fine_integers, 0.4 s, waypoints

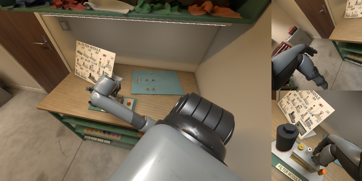R 482 -278 134, 4 -2 -100, 59 -81 4, 4, tips 17 34 123, 24 52 125, 6 57 124, -14 43 57. L 542 273 254, 0 0 -100, -100 0 0, 96, tips 17 13 122, 29 -106 123, 6 -107 125, -18 -107 121. Base. Head -48 48. Camera 103 -58 624, 45 -50 -74, -74 -67 0
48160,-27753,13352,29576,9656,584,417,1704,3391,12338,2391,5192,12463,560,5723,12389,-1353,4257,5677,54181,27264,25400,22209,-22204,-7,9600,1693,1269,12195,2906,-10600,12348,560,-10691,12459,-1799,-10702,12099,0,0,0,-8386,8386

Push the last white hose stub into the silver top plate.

48323,-27817,13065,29585,9644,577,0,1697,4064,12164,2389,5064,12421,560,5095,12108,-1332,4181,5742,54189,27273,25388,22210,-22206,-6,9600,1693,1269,12195,2906,-10600,12348,560,-10691,12459,-1799,-10702,12099,0,-1,-2,-8383,8386
